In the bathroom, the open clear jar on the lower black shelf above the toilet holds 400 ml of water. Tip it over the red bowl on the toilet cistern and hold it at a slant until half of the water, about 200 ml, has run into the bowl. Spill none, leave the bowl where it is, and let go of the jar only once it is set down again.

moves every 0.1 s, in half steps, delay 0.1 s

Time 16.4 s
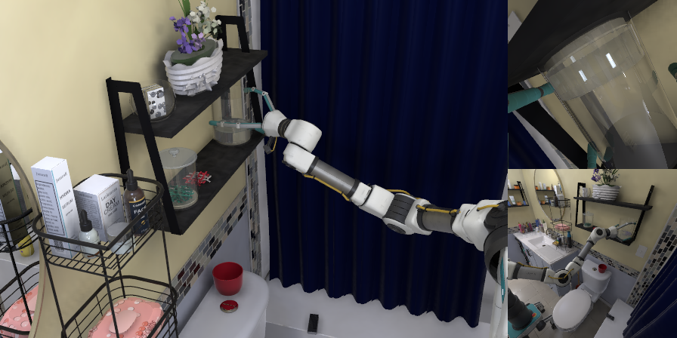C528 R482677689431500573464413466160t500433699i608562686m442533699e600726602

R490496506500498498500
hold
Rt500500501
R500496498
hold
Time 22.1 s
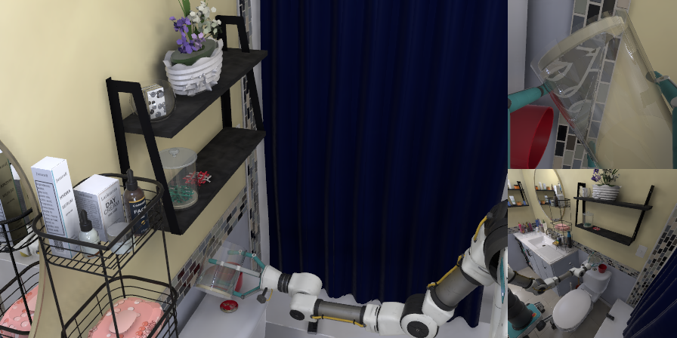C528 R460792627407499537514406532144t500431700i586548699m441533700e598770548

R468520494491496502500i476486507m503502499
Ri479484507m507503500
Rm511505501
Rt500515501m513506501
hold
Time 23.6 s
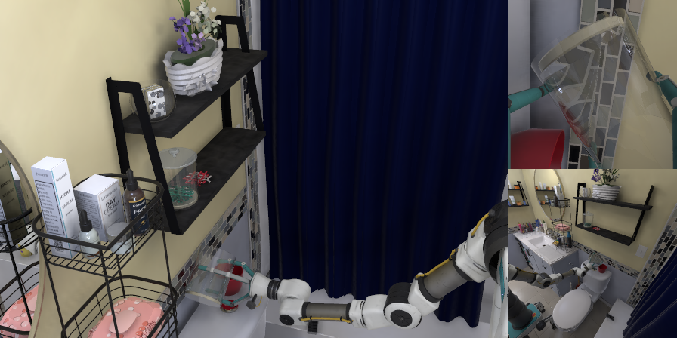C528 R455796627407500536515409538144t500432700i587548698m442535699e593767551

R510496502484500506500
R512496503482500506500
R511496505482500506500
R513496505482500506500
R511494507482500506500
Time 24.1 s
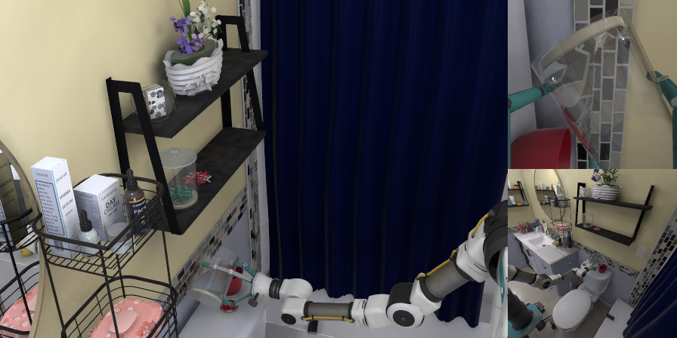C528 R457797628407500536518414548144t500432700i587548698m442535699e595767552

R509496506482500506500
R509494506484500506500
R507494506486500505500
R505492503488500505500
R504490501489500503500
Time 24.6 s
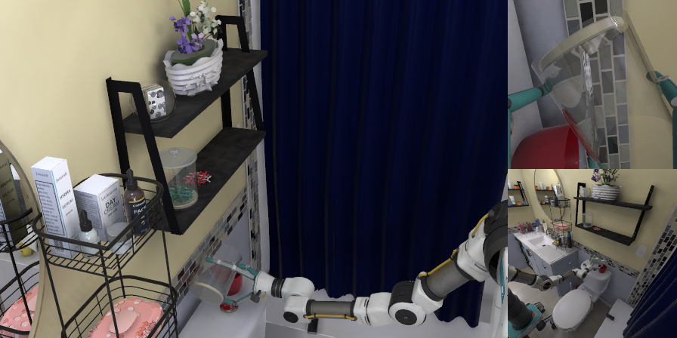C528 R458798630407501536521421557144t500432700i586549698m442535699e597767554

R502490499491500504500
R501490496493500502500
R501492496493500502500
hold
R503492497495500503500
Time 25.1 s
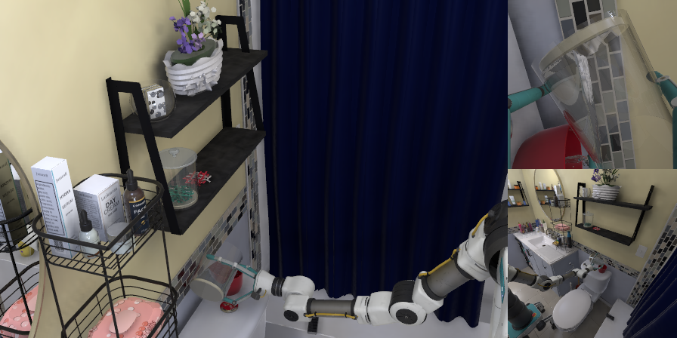C528 R458797631407501536523424561144t500432700i586549698m441535699e597768554

R503490497495500503500
R503490497493500502500
hold
R503492497496500501500
R503492497495500503500
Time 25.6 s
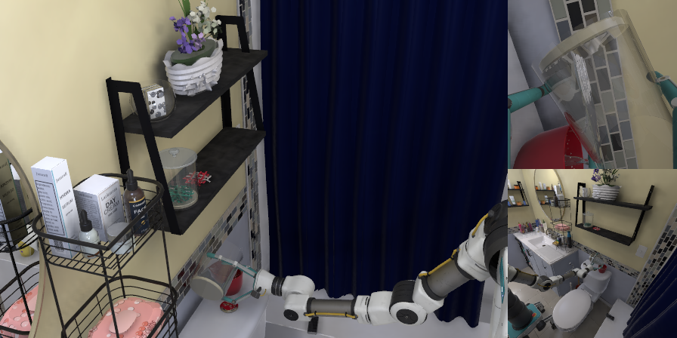C528 R458797631407501536524427564144t500432700i586549698m441535699e597768554

R503490497495500503500
R501490496495500503500
R501490496496500501500
R501490496494500500500
R503490497493500502500
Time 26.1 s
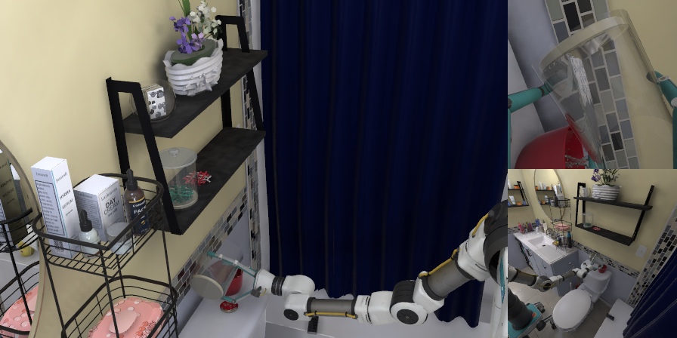C528 R458796631407501536525429566144t500432700i586549698m441535699e598768555

hold
R502492499495500503500
hold
R502492499495500503500
R503492497
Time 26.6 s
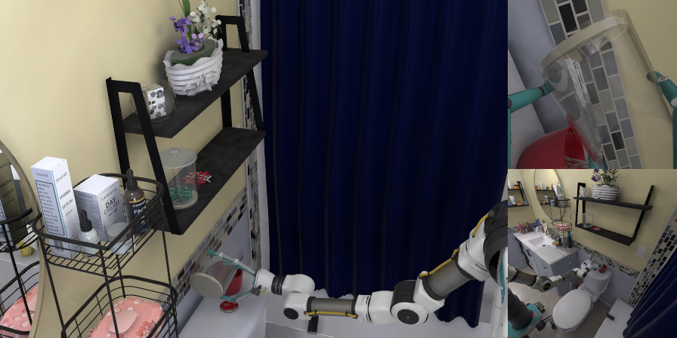C528 R458796631407500535526431568144t500432700i586549698m441535699e598768555

R503490497496500501500
R503492497496500501500
hold
hold
hold
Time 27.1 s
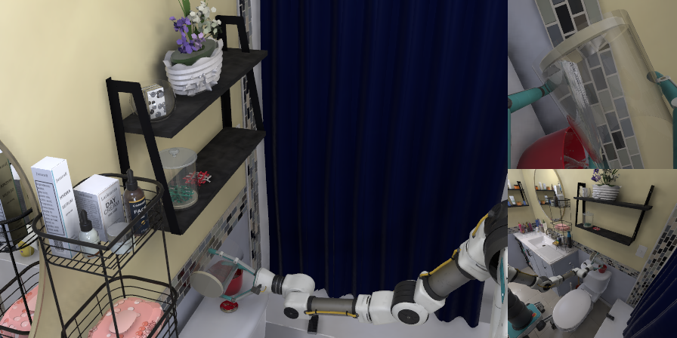C528 R458795631407501535526433570144t500433701i586550698m441535699e598768555

hold
hold
hold
hold
hold
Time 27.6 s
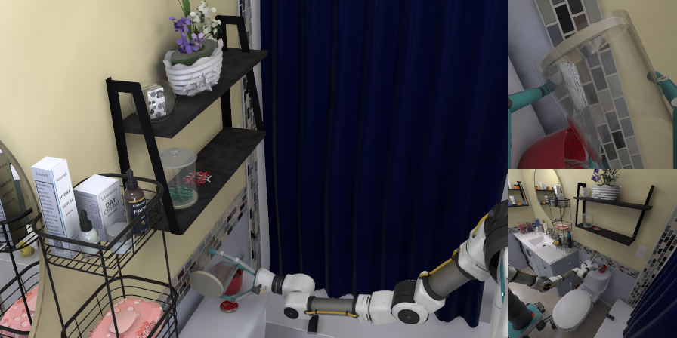C528 R458795631407501535526433570144t500433701i586550698m442535699e598768555

hold
hold
hold
hold
hold
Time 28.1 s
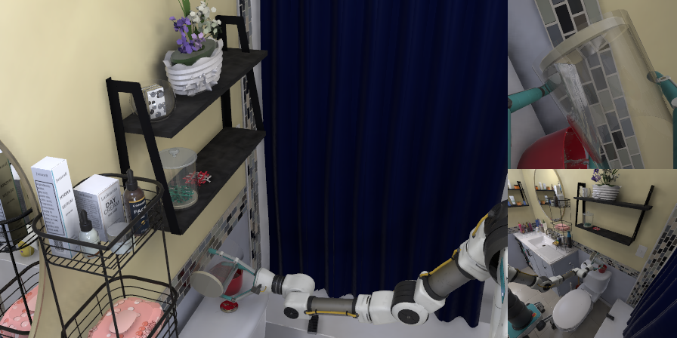C528 R458795631407501536526433570144t500433701i586550698m442535699e598768555

hold
hold
hold
hold
hold
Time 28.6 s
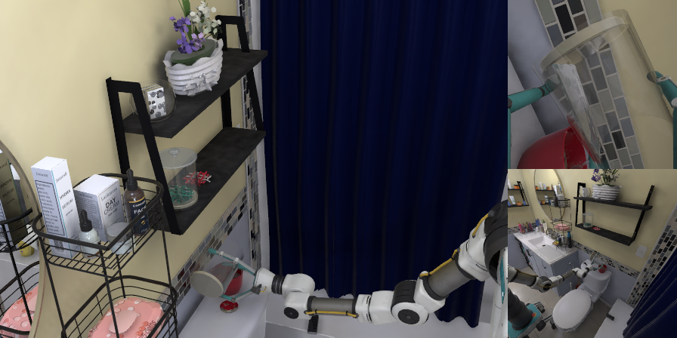C528 R458795631407501536526433570144t500433701i586550698m442536699e598768555

R501494496502500499500
R501494496514500495500
R501494494527500490500
R504492493538500487500
R508488492543500484500
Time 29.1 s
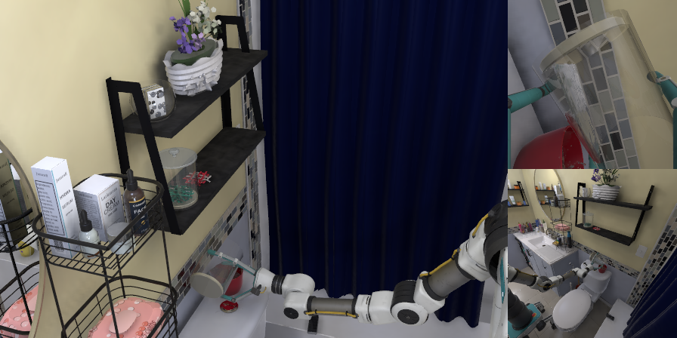C528 R458795631407501536523426563144t500433701i587550698m442536699e598768554

R527472492545502484500
R550452496543504486500
R577428499538506487500
R597412501532508487500
R604400503530510489500
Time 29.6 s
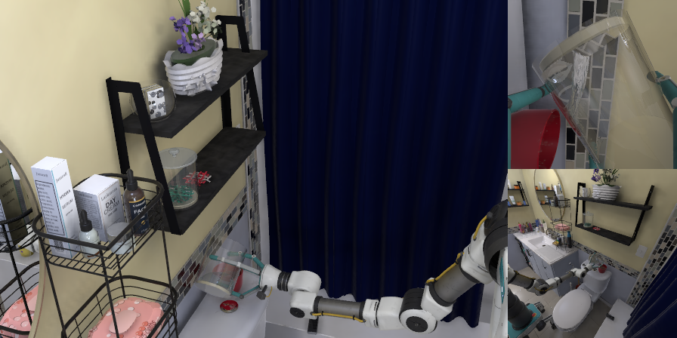C528 R467788630407501538514408536144t500433701i587549698m442536699e611775550

R604394503527510490500
R598390504527512490500
R593386507528512488500e585510530
R584382509528510488500
R579376514528510488500
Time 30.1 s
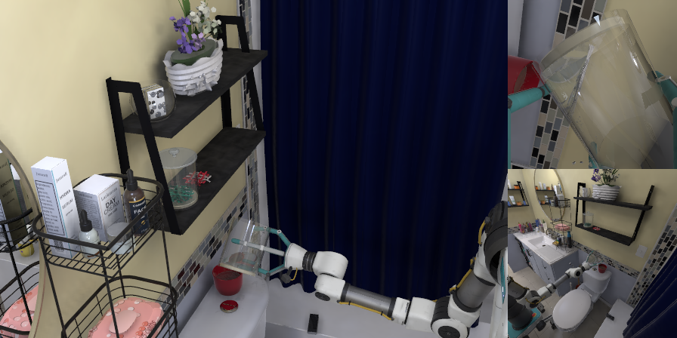C528 R488766632411501546506401515144t500433701i587549698m442536699e631780554

R572372516528510488500
R566370517526512486500
R557368518526510486500
R549366520524510485500
R541362525524510487500
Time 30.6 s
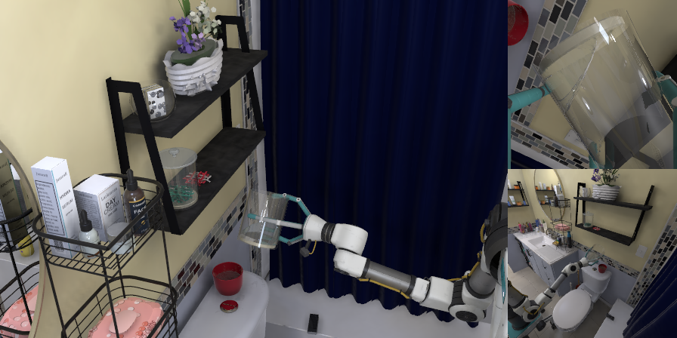C528 R503740637415501552496400495144t500433701i587549698m442536699e643773571

R534360527524512487500
R528360530522512485500e501422603
R521360530522510485500e497412604
R519358532522510485500e491404601
R517360531520510484500e487404594
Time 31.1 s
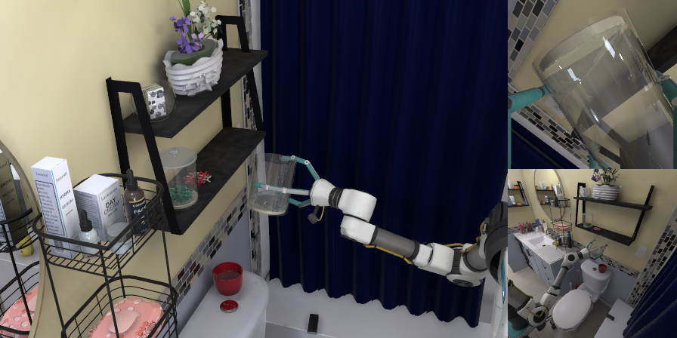C528 R510711644419500559484404479144t500433701i587549698m442536699e643757592

R517358531520510484500e483398586
R512360534518510484500e478396579
R499368547518512486500e465398567
R479380561516512487500e450406553
R451410579513510489500e430428532
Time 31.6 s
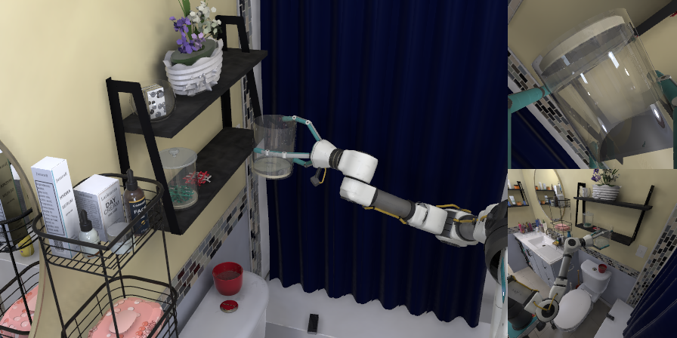C528 R511683654425500566471410467144t500433701i588549698m443536699e636735608

R430438590508508492500e416448514
R417466595505506497500e408468498
R411484593502506500500e404476488
R413494583
R419496575500504502500
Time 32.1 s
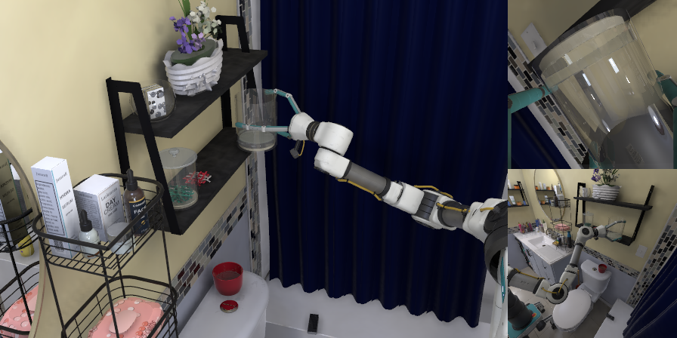C528 R496673674429501570464414464144t500433701i588549698m443536699e617727609

R430496565
R441500555500502500500
R454506542500502500500
R466514529
R480516516
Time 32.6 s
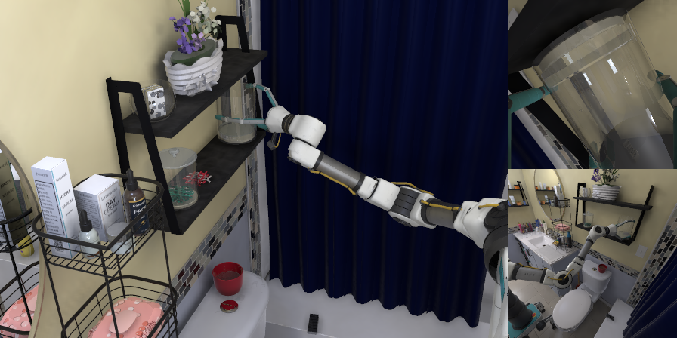C528 R482674689430501572463414465144t500433701i588549698m443536699e603722605

R490516506
R498508500
hold
hold
hold
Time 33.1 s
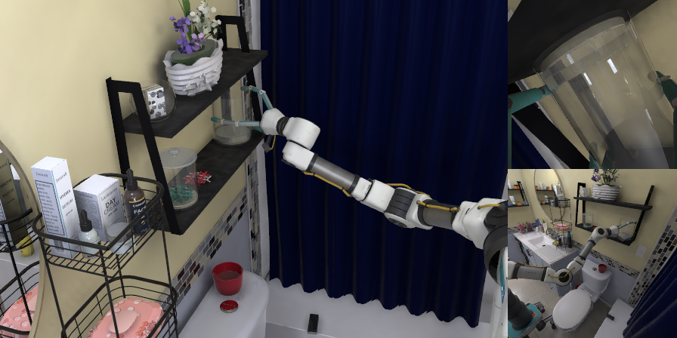C528 R480677691430501572463414466144t500434701i587550698m442537699e601723604

hold
hold
hold
hold
hold
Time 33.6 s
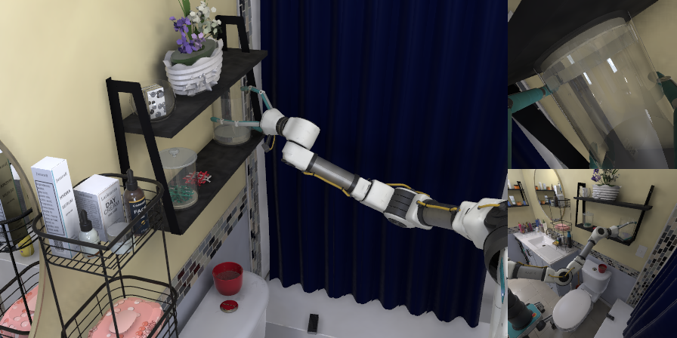C528 R480677691430501572463414466144t500434701i587551698m442537699e601722604

hold
hold
hold
hold
hold
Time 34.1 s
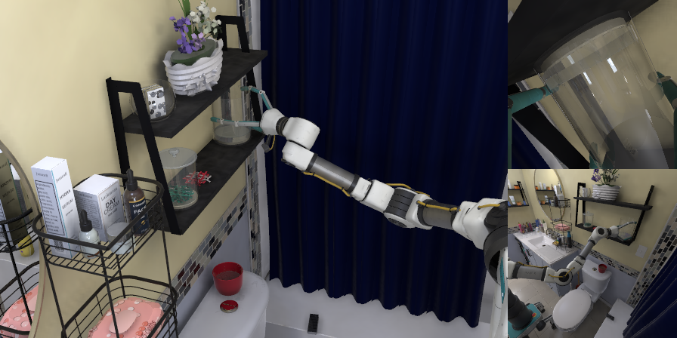C528 R480677691431501572463414466144t500435701i587551698m442537699e601722604

hold
hold
hold
hold
hold
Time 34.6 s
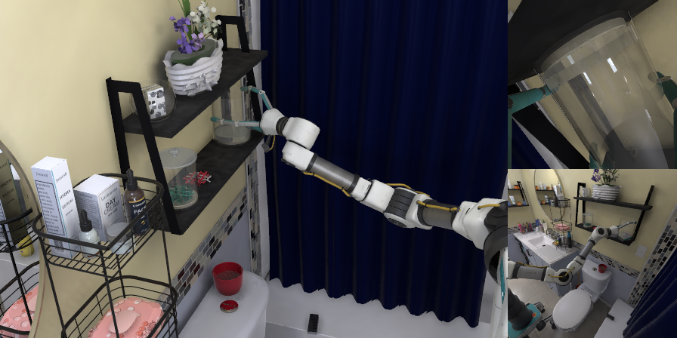C528 R480677691431501572463414466144t500435701i587551698m442537699e601722604

Rt500496500i513507494m497502500
Rt500494500i523513486m495503500
Rt500493500i523513486m494503500
R503496495i522513484m497501500
Rt500500499i516509487m500498500
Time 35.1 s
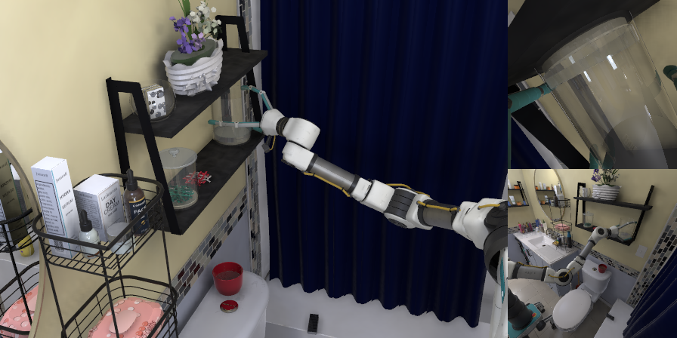C528 R480678690430501572463414466170t500428701i610564685m437540699e601723604

Ri508504493m501497500
Ri502500499m501497500
Ri499499501
Ri499499501
Rt500499500
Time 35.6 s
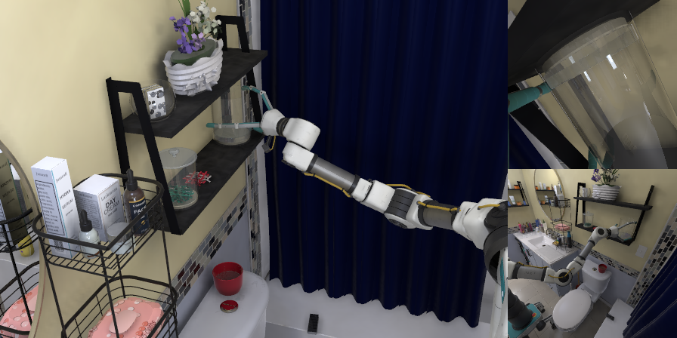C528 R480678690430501572463414465175t500429700i620569676m438537699e602723604

Rm500499500
hold
hold
hold
hold
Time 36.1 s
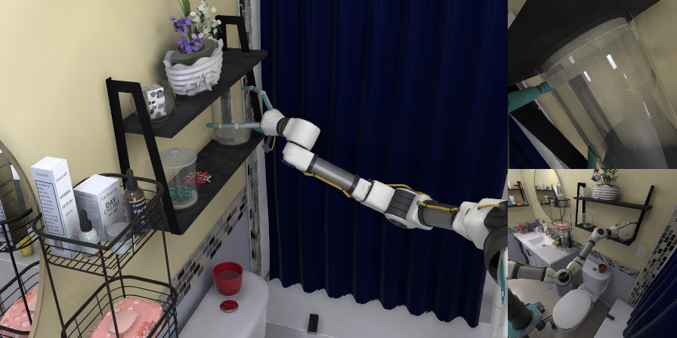C528 R480678690430501572463414465175t500428700i620569677m437536699e602723604

hold
R520496486
R540496473
R566496451
R583496430
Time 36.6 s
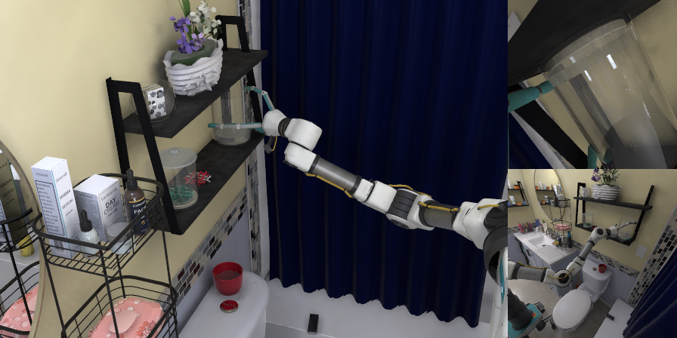C528 R484678688430501572463414466175t500428700i620569677m437536699e607726606

R596496413e598532520
R600496405e602526519
R603494402e603520516
R598494403e596516512
R588494411e584512509
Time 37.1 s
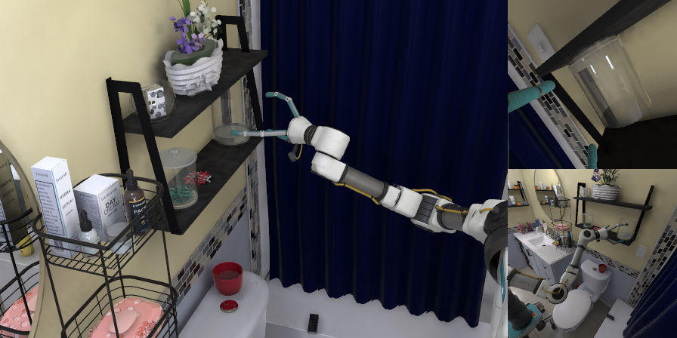C528 R504677670430501572464414465175t500428700i620569677m437536699e628731609

R572496425e567508504
R547498452e543504502
hold
hold
hold
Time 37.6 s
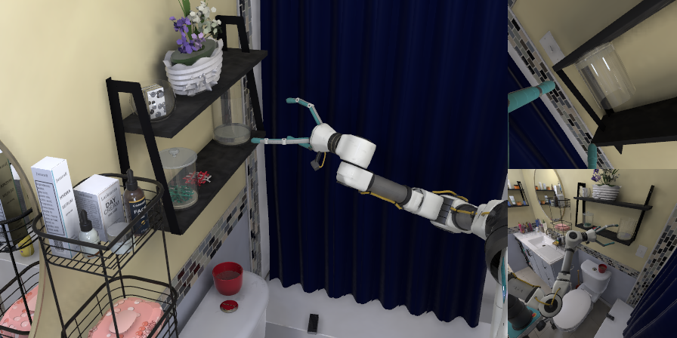C528 R516677658430501572463414465175t500428700i620569677m437536699e637732610

hold
hold
hold
hold
hold
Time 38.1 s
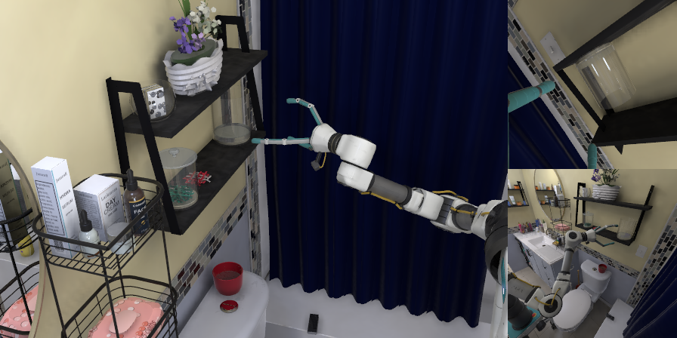C528 R516677659430501572463414466175t500428700i620569677m437536699e637732610

hold
hold
hold
hold
hold
